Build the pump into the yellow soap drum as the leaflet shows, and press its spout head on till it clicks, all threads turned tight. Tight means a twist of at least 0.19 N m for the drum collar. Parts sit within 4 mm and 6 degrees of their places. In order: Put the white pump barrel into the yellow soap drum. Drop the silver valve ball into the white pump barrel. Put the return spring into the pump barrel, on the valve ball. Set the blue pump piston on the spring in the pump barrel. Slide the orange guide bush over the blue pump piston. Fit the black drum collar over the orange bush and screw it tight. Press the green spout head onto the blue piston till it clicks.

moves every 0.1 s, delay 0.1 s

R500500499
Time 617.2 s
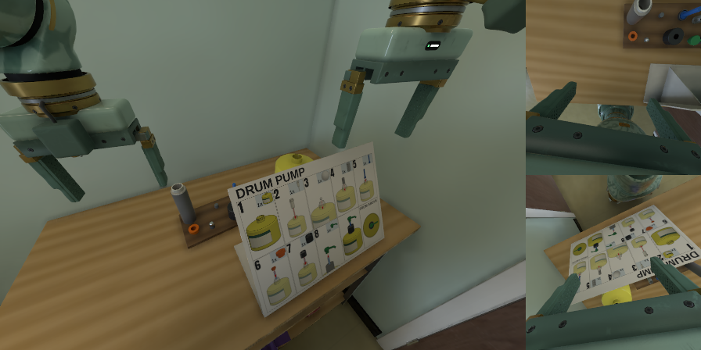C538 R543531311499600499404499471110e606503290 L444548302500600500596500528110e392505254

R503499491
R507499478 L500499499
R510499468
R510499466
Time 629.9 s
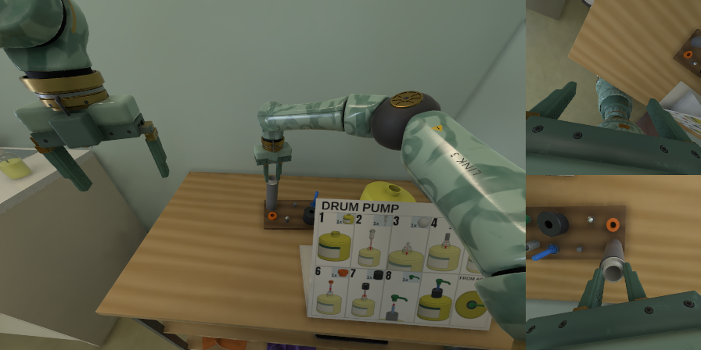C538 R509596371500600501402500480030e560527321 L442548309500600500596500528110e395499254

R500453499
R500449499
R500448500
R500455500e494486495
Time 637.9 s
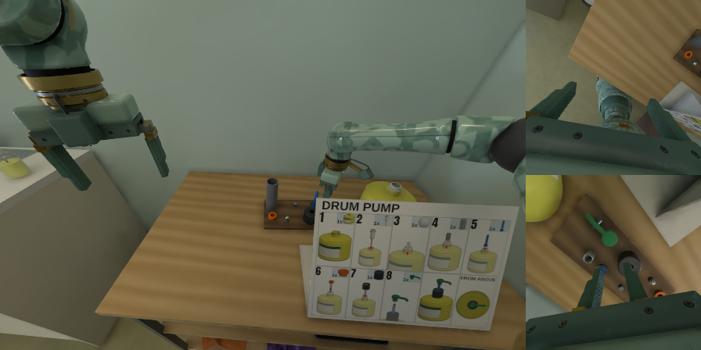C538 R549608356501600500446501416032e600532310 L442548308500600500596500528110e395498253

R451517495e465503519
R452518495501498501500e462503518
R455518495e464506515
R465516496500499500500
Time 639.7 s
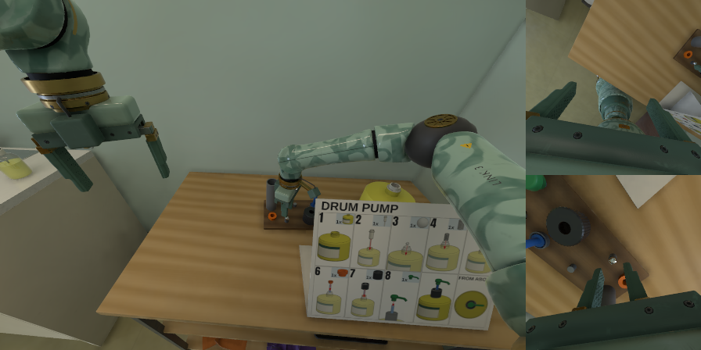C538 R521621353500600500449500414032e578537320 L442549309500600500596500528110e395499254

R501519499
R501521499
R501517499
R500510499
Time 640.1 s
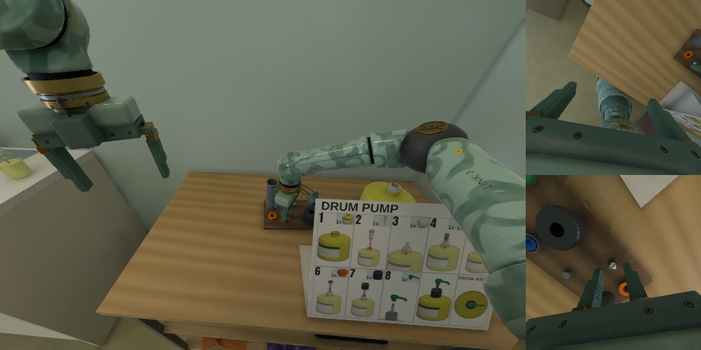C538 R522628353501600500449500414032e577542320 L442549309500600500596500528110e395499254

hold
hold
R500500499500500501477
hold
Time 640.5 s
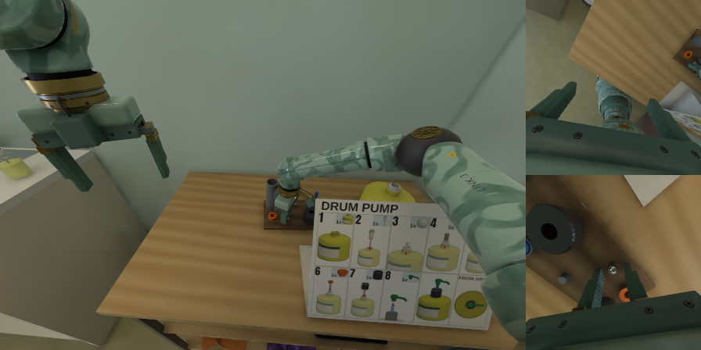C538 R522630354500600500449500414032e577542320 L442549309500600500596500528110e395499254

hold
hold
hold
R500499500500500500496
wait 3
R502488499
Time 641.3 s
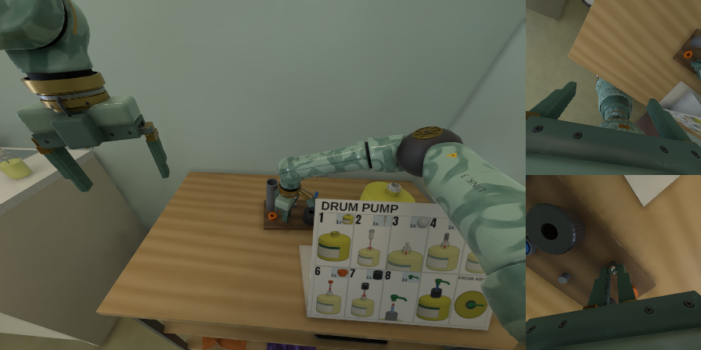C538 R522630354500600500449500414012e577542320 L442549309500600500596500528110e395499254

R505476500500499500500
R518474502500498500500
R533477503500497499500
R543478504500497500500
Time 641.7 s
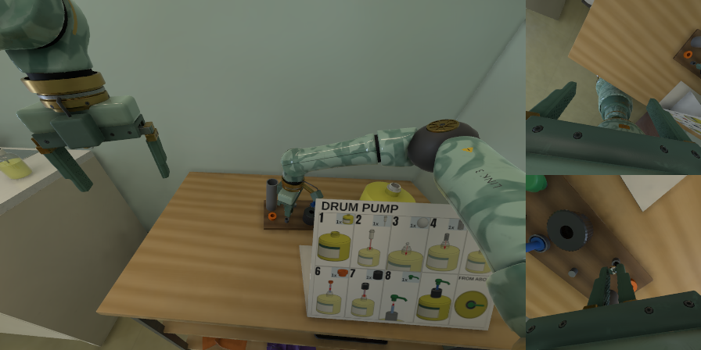C538 R527621354500600501451500413012e586537318 L442549309500600500596500528110e395499254

R548479504499496500500
R550479504499496499500e535491481
R550480505500496499500e532491480
R551480506500496500500
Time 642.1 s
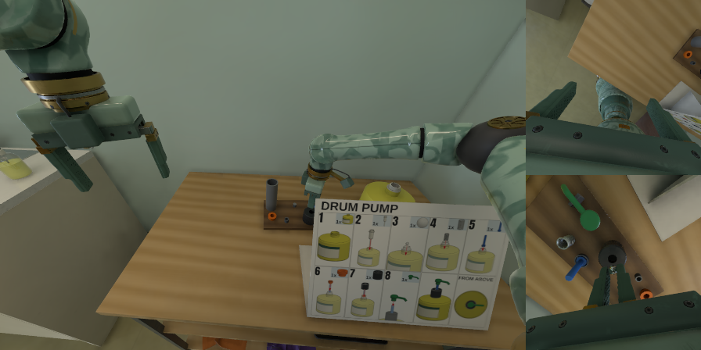C538 R548612356500600501456501410012e601534309 L442549309500600500596500528110e395499254

R551481506499496500500
R551481505499496499500
R551481505500496499500
R550482506500496500500
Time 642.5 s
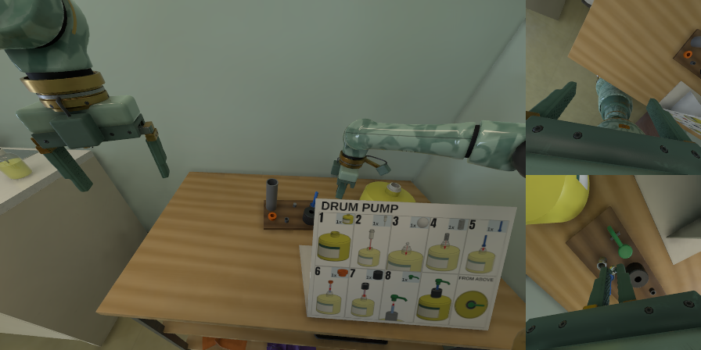C538 R570603358500600500462500408012e613534299 L442549309500600500596500528110e395499254

R551482506500496500500
R551483506500496499500
R551483505500496499500
R549484505500497499500
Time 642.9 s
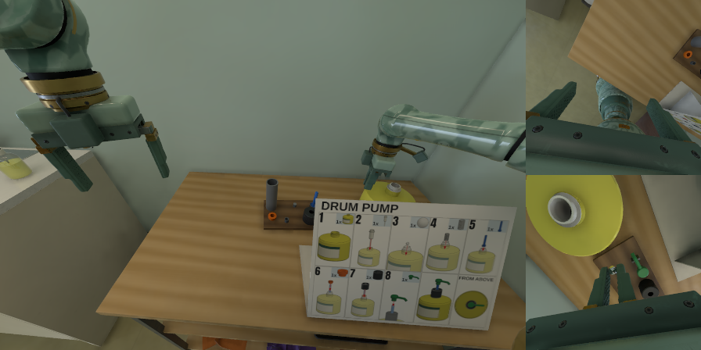C538 R593596361499600500468500405012e619535293 L442549309500600500596500528110e395499254

R547486505500497499500
R537491504500497500500
R525496503
R513499501500499499500
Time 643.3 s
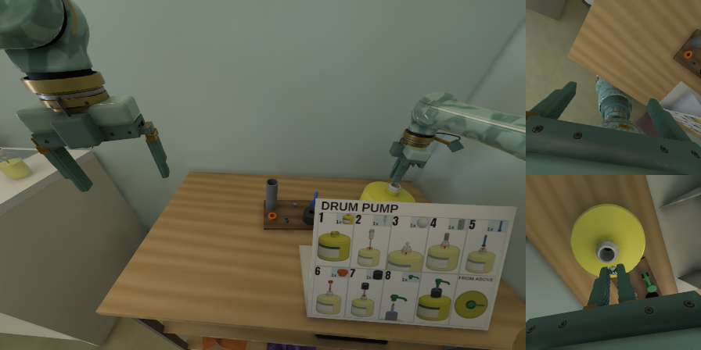C538 R611591362499600500472500404012e621536291 L442549309500600500596500528110e395499254

hold
R500499500
hold
hold
hold
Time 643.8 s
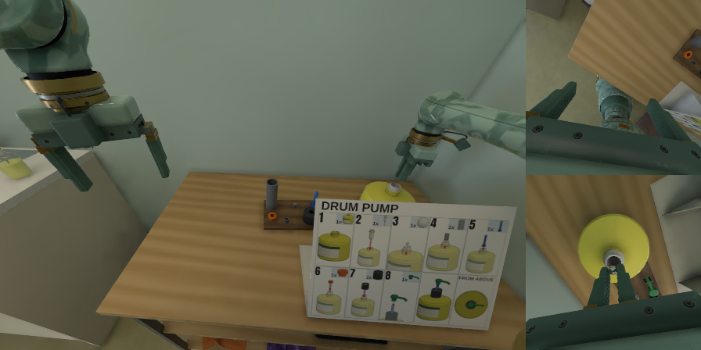C538 R613591363500600500473500404012e621536291 L442549309500600500596500528110e395499254

hold
R499500500
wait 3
R500506499e501498500
R499513498
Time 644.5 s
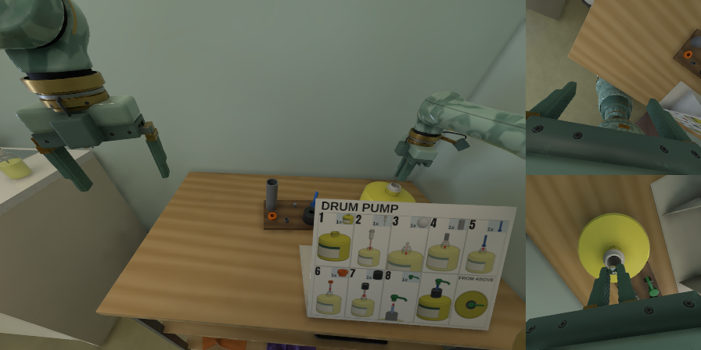C538 R613592363500600500473500404012e621536291 L442549309500600500596500528110e395499254

R499515499
R500513499
R500507499
R500502499500500500512
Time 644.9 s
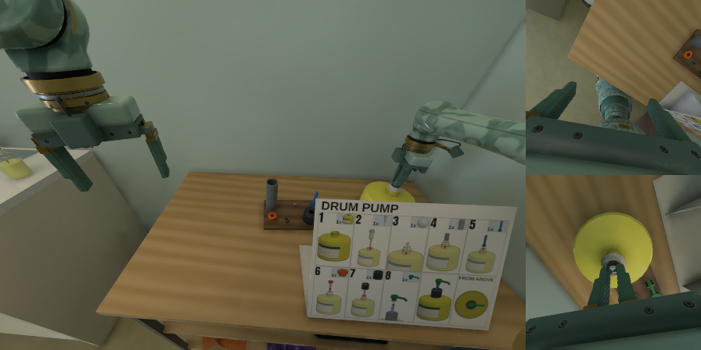C538 R613597362500600500473500404012e621537291 L442549309500600500596500528110e395499254

hold
hold
hold
R498498500
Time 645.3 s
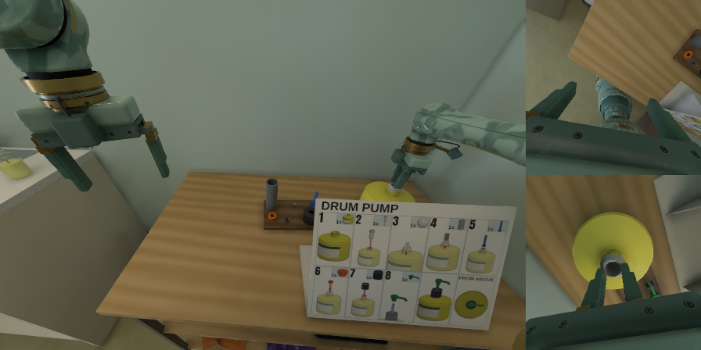C538 R613598362500600500473500404024e621537291 L442549309500600500596500528110e395499254

R491494500
R482491501
R468498502500499500500
R456508503
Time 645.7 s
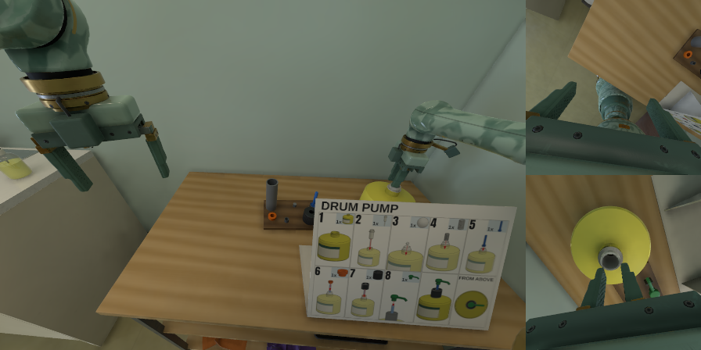C538 R607596363500600500473500404024e619536293 L442549309500600500596500528110e395499254

R451516503500499500500
R451520504500499500512e483497518
R452522503500499500500
R453523503501499501500
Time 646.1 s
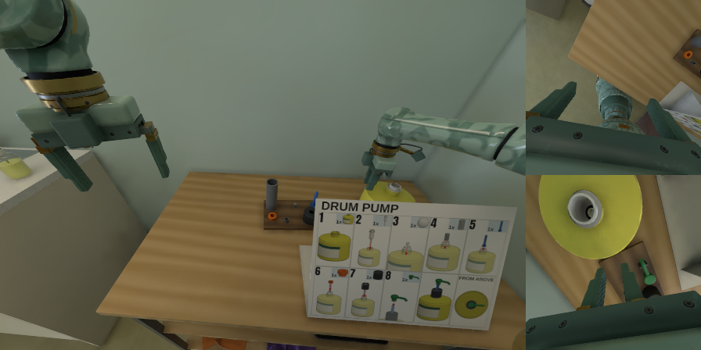C538 R586603365501600500474500403036e612535301 L442548309500600500596500528110e395499254

R455525503501498501500
R458525503
R467522502500499500500
R478517501
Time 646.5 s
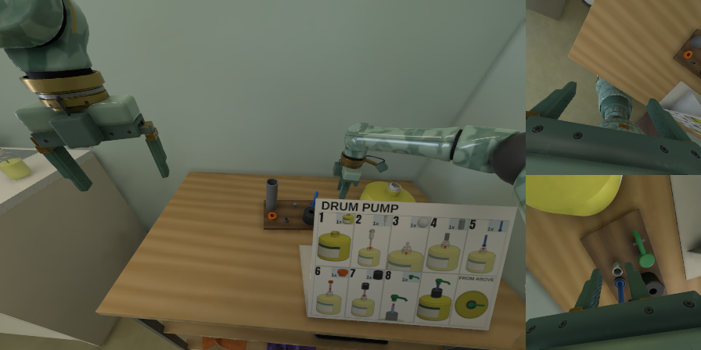C538 R567614366500600500476500403036e603538309 L442548309500600500596500528110e395499254

R489509500
R497503500
hold
hold
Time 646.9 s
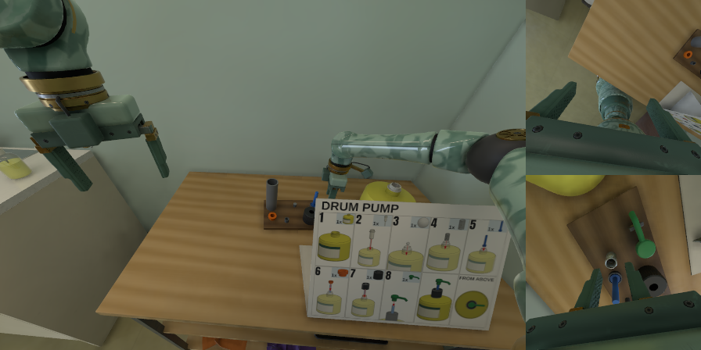C538 R563618367500600500476500403036e601539310 L442548309500600500596500528110e395499254

hold
hold
R501499499
R501498499
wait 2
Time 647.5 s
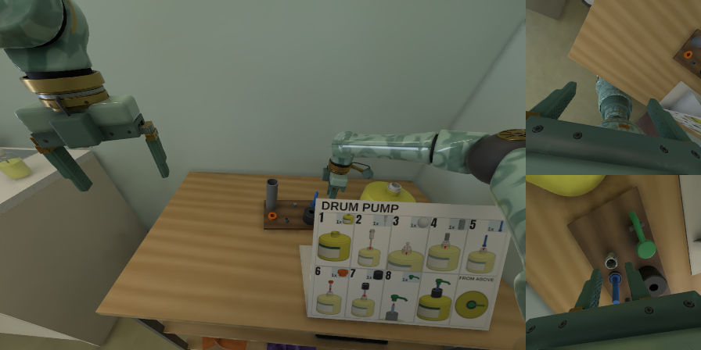C538 R563617367500600500477500403036e601539310 L442548309500600500596500528110e395499254

hold
R501510501
R502519502
R501521502
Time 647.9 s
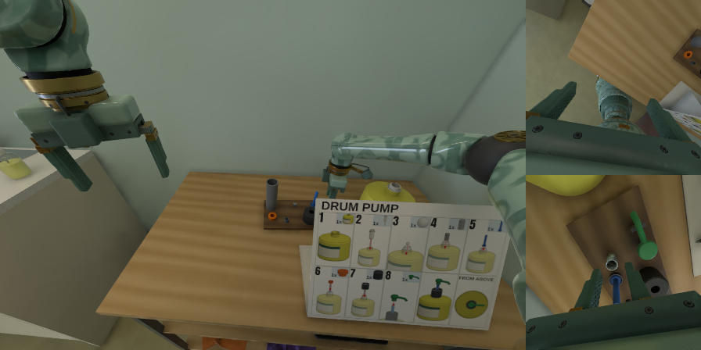C538 R564622367500600500476500403036e600541311 L442548309500600500596500528110e395499254

R500517501
R500509500
hold
hold
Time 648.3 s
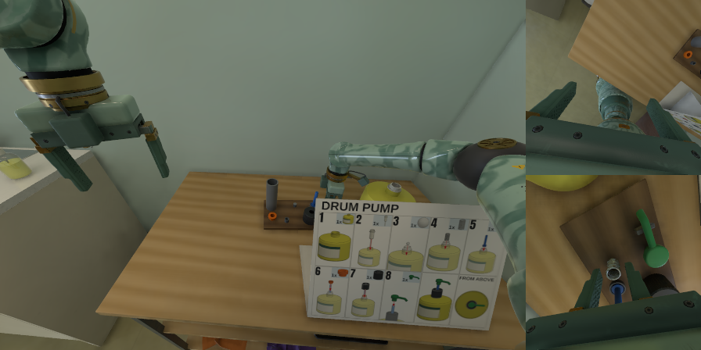C538 R564626368500600500477500403036e599544311 L442548309500600500596500528110e395499254

R500499499500500500480
hold
hold
R500500500500500500493
R500497500e499495500
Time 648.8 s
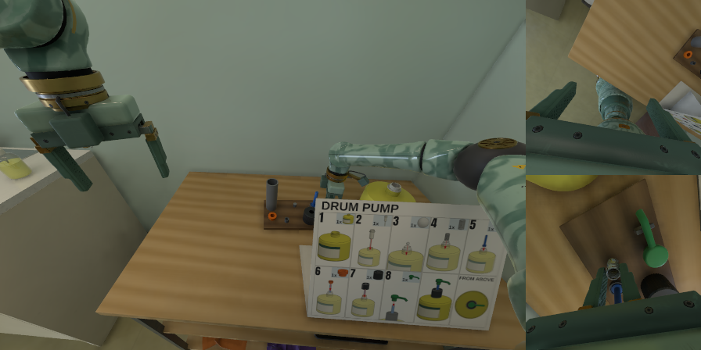C538 R564626368500600500477500403021e599544311 L442548309500600500596500528110e395499254

R501485500
R503471500500499500500
R512462498500498500500
R523457497500497500500
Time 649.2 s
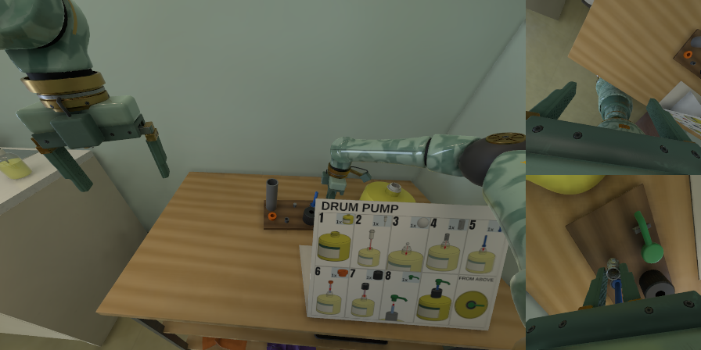C538 R565618368500600501478501403021e602539309 L442549309500600500596500528110e395499254

R532459496500496500500
R538462496499496500500
R542467496499496500500
R545470496500496500500
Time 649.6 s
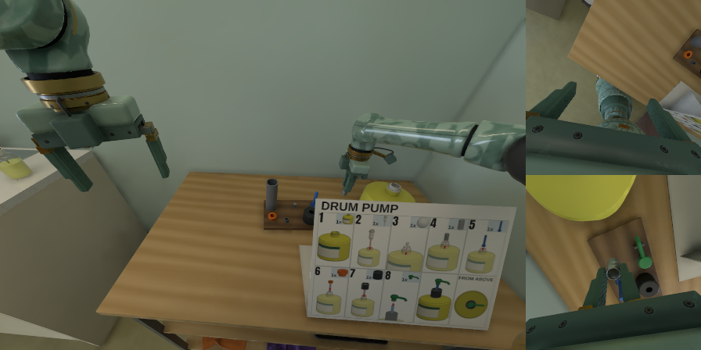C538 R579601366500600501483501401021e612535301 L442549309500600500596500528110e395499254

R547473495500496500500
R547475495499497499500
R547478495499497499500e512497486
R544483495500497500500e511498488
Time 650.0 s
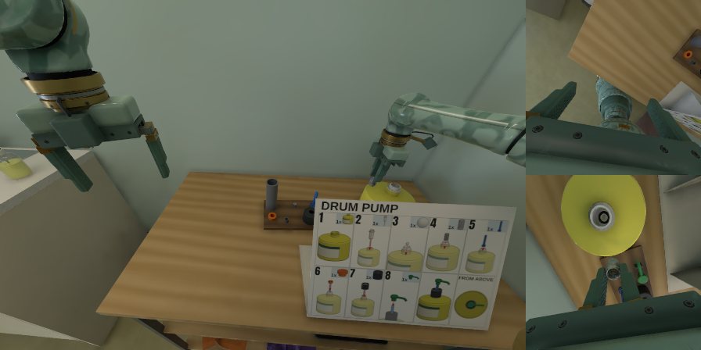C538 R599590364500600500488500401021e618534293 L442549309500600500596500528110e395499254

R536490496500497500500e507501491
R525496497500498499500e504502495
R512498499e502501498
Re500500500
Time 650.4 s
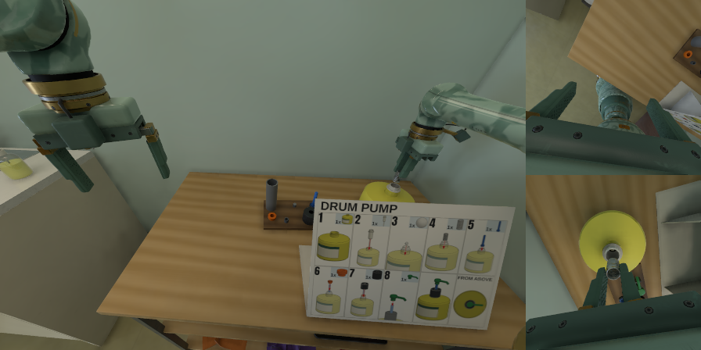C538 R613586362500600500492500400021e621535291 L442549309500600500596500528110e395499254

hold
R500500500
R500501500
R500507499
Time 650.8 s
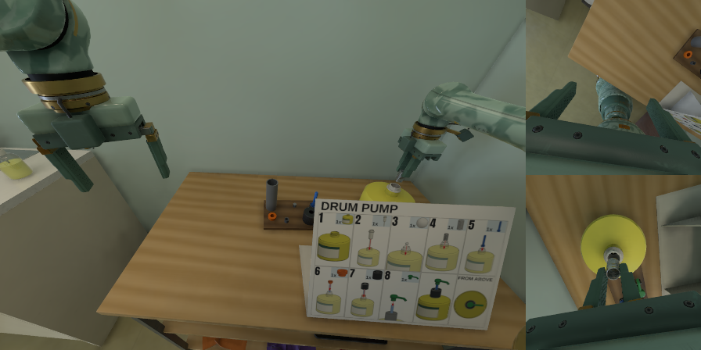C538 R613586363500600500492500400021e621535291 L442549309500600500596500528110e395499254

R500513499
R500517499
R500518499
R500517499
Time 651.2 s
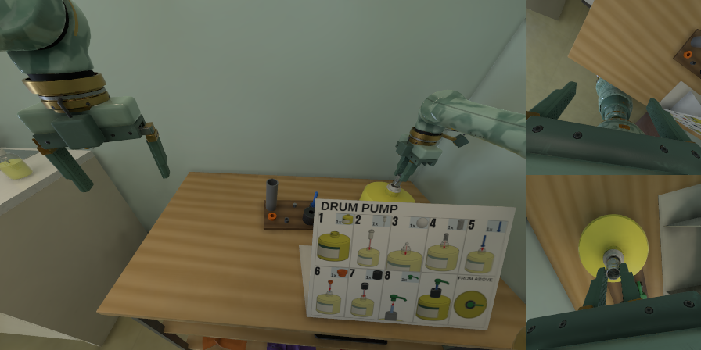C538 R613593362500600500492500400021e621537291 L442549309500600500596500528110e395499254

R499516499
R499509500
R500503500
hold
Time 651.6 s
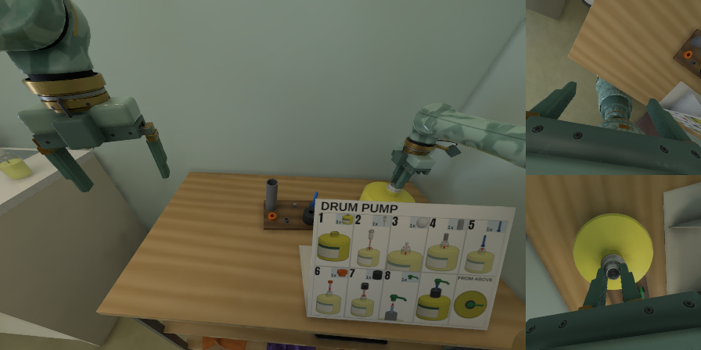C538 R613598363500600501492501400021e621538291 L442549309500600500596500528110e395499254

R500499499
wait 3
R499499500
hold
hold
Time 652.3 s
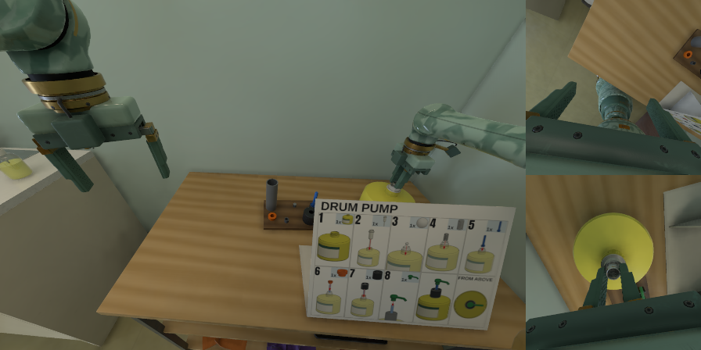C538 R613598363500600501492501400021e621538291 L442549309500600500596500528110e395499254

R500500499
hold
R500500499500500500513
hold
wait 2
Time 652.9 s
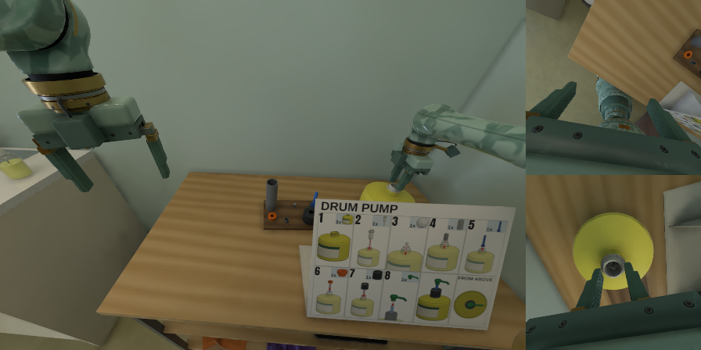C538 R613598362500600501492501400034e621538291 L442549309500600500596500528110e395499254

R495498500
R485496502
R473496503500499500500
R461500504e490493513
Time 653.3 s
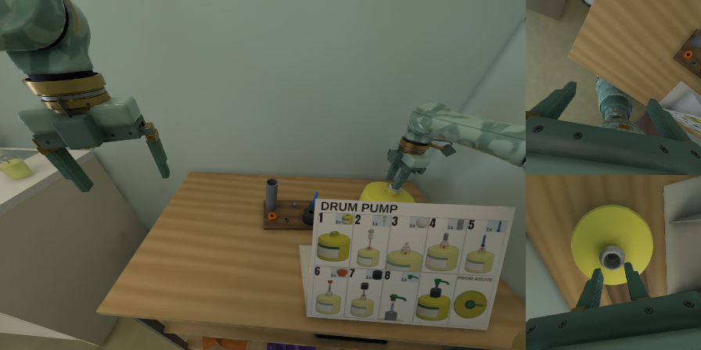C538 R607597363500600501493501400034e620537292 L442549309500600500596500528110e395499254

R454504506500499500500
R453505506500499500500
R452507505500499500500
R454508505500499500500
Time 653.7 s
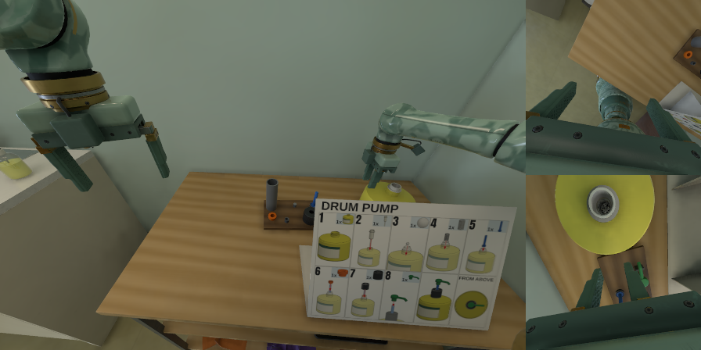C538 R586600366501600500494500400034e613535300 L442549309500600500596500528110e395499254

R454509506500498501500
R453510506e475497520
R454511505501499500500
R456511505501499500500
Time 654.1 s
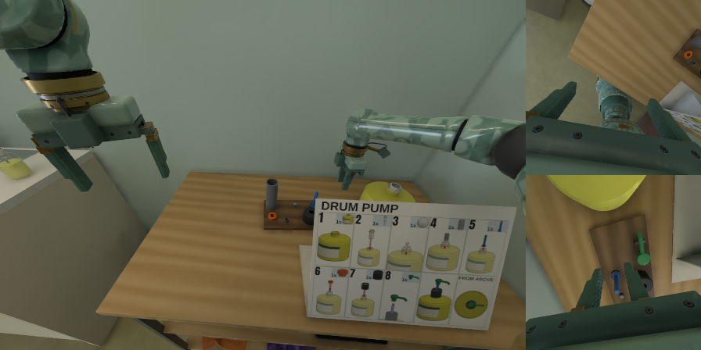C538 R566604369500600500496500400034e602534308 L442549309500600500596500528110e395499254

R464511504
R473510503500499501500
R485507501
R494503500
